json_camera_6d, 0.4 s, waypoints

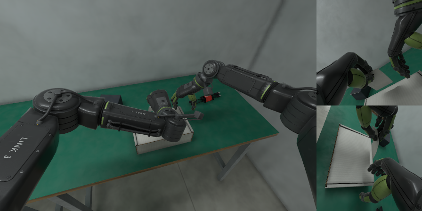R 123 8 691, 11 72 69, -97 -8 24, 65, tips 15 7 124, 21 87 125, 4 87 126, -13 87 122, -28 89 109. L 5 -12 630, -16 14 98, 21 97 -10, 0, tips 15 -42 123, 21 -53 125, 4 -54 125, -12 -51 121, -27 -51 109. Base. Head -3 44. Camera 634, 0 -71 -70
{"right": {"position": [0.123, 0.008, 0.691], "rotation": [-0.224, 0.692, -0.687, -0.969, -0.080, 0.236], "gripper": 0.065, "thumb": [0.015, 0.007, 0.124], "index": [0.021, 0.087, 0.125], "middle": [0.004, 0.087, 0.126], "ring": [-0.013, 0.087, 0.122], "little": [-0.028, 0.089, 0.109]}, "left": {"position": [0.005, -0.012, 0.630], "rotation": [0.966, -0.186, 0.182, 0.207, 0.973, -0.105], "gripper": 0.000, "thumb": [0.015, -0.042, 0.123], "index": [0.021, -0.053, 0.125], "middle": [0.004, -0.054, 0.125], "ring": [-0.012, -0.051, 0.121], "little": [-0.027, -0.051, 0.109]}, "base": [0.000, 0.000, 0.000], "head": [-0.051, 0.774]}

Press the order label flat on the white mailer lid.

{"right": {"position": [0.123, 0.008, 0.691], "rotation": [-0.225, 0.691, -0.687, -0.969, -0.081, 0.236], "gripper": 0.065, "thumb": [0.015, 0.007, 0.124], "index": [0.021, 0.086, 0.125], "middle": [0.004, 0.087, 0.125], "ring": [-0.013, 0.087, 0.122], "little": [-0.027, 0.089, 0.109]}, "left": {"position": [0.011, 0.030, 0.642], "rotation": [0.971, -0.172, 0.164, 0.192, 0.975, -0.111], "gripper": 0.000, "thumb": [0.015, -0.050, 0.120], "index": [0.021, -0.047, 0.123], "middle": [0.004, -0.051, 0.124], "ring": [-0.012, -0.050, 0.120], "little": [-0.027, -0.051, 0.109]}, "base": [0.000, 0.000, 0.000], "head": [-0.051, 0.774]}
